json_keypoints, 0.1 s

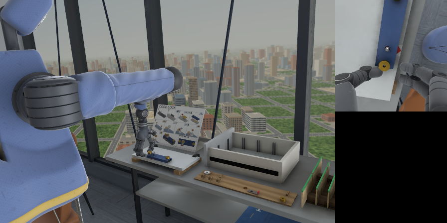R 736 295 59, 0 0 -100, -96 -27 0, 37, tips 0 -31 158, 15 29 161, -15 29 160. Base. Camera -163 -959 684, 64 73 -23, 74 -67 -8
{"arm": {"points": [736.7, 295.5, 179.5, 763.9, 302.9, 59.4, 708.9, 287.4, 59.5], "thumb": [0.0, -30.6, 158.4], "index": [15.2, 28.9, 160.5], "middle": [-15.2, 29.1, 160.2]}, "base": [0.0, 0.0, 0.000]}

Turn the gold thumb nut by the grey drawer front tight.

{"arm": {"points": [741.6, 284.8, 180.2, 768.5, 292.3, 60.1, 713.6, 276.8, 60.4], "thumb": [0.0, -30.4, 158.4], "index": [15.2, 29.1, 160.4], "middle": [-15.2, 29.6, 159.5]}, "base": [0.0, 0.1, 0.001]}
